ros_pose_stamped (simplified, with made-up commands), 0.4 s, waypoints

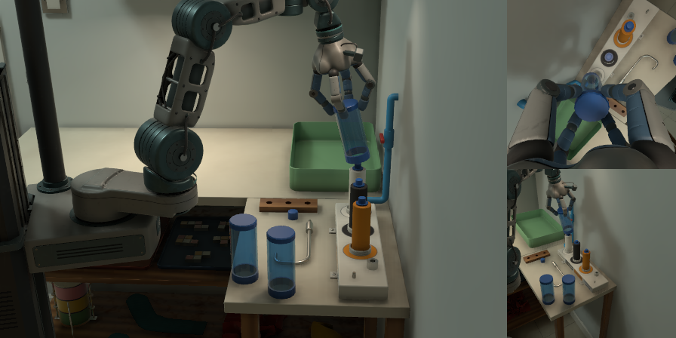R 624 28 310, 23 -4 -97, -86 46 -22, 52, tips 0 -35 157, 36 0 157, 0 36 157, -35 0 157. Base. Camera 150 -1413 812, 16 90 -40, 98 -18 -3
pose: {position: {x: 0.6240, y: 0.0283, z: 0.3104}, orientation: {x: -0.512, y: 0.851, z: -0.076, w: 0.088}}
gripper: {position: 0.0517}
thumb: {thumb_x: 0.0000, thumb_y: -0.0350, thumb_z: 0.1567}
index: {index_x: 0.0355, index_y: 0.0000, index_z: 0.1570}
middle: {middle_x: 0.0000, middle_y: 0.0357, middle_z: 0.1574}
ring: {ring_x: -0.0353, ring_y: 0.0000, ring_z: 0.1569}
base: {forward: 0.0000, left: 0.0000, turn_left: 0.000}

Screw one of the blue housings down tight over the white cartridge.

pose: {position: {x: 0.6512, y: 0.0266, z: 0.2464}, orientation: {x: -0.518, y: 0.855, z: -0.013, w: 0.016}}
gripper: {position: 0.0369}
thumb: {thumb_x: 0.0000, thumb_y: -0.0244, thumb_z: 0.1529}
index: {index_x: 0.0191, index_y: 0.0000, index_z: 0.1509}
middle: {middle_x: 0.0000, middle_y: 0.0188, middle_z: 0.1514}
ring: {ring_x: -0.0193, ring_y: 0.0000, ring_z: 0.1511}
